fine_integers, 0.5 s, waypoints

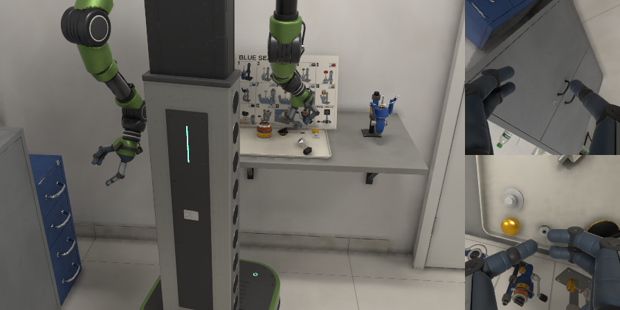R 443 -250 795, 5 -9 -99, -47 87 -10, 11, tips 0 -14 128, 12 14 130, -12 15 130. L -82 341 784, -23 66 -72, -54 -70 -47, 72, tips 0 45 145, 12 -44 146, -12 -44 146. Base. Camera -1352 -450 1567, 86 23 -45, 26 -97 0
44339,-25007,79538,-7661,30174,-1580,1143,0,-1427,12782,1151,1395,12972,-1151,1457,12953,-8190,34067,78414,-23635,6017,5444,7231,0,4534,14526,1152,-4426,14615,-1151,-4387,14608,0,0,0

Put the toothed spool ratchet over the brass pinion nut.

44359,-25042,76798,-7660,30183,-1580,1585,0,-1715,12906,1152,1620,13072,-1152,1572,13056,-8200,34063,78411,-23634,6013,5438,7280,0,4557,14526,1152,-4457,14616,-1152,-4419,14610,-1,19,-1
